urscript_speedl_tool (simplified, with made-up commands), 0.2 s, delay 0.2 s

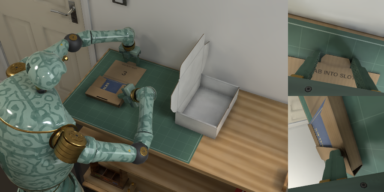R -151 1403 1341, -65 56 52, 44 83 -34, 0. L -102 1435 1638, 7 99 13, 90 0 -44, 64. Base. Camera 2269, -2 72 69, 100 2 0

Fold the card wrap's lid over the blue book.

right: speedl(in_tool([0.000, 0.000, 0.000, 0.00, 0.00, 0.00]), a=5)
right: rq_move(255)
left: speedl(in_tool([-0.003, 0.003, 0.000, 0.03, 0.01, 0.01]), a=5)
left: rq_move(119)
set_base([0.000, 0.000, 0.00])
